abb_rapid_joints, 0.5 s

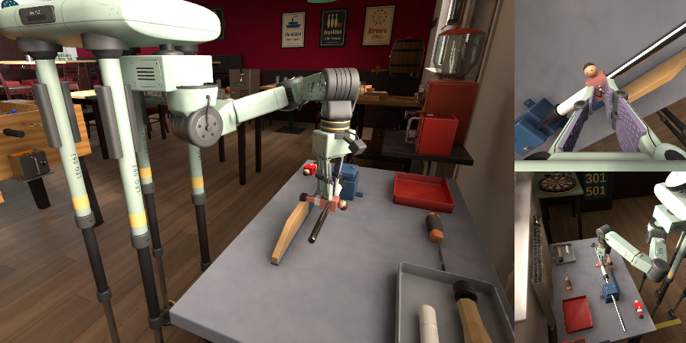R joints -67 98 75 127 75 97 -25, 592 17 878, 0 0 -100, -60 -80 0, 16. Torso joints 592. Base. Camera 700 -639 1177, -39 85 -36, 91 41 -1
MoveAbsJ [-67.3,97.6,74.7,127.3,74.8,97.3,-25.3], vmax, fine, tool0;
g_MoveTo 15.8;
Set_torso [592.4];
Set_base [0.0,0.0,0.0];

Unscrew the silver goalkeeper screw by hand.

MoveAbsJ [-66.8,96.7,74.7,126.1,75.7,98.2,44.0], vmax, fine, tool0;
